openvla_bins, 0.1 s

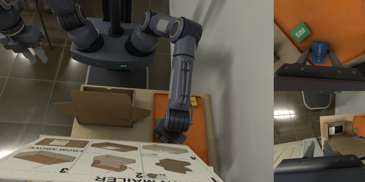R -325 -106 739, 17 54 82, 98 -5 -17, 31. L 115 204 898, -6 50 86, 76 59 -29, 65. Base. Camera 890, 6 -50 -87

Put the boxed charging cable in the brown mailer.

128 128 128 128 128 128 71 128 128 128 128 128 128 74 128 128 128
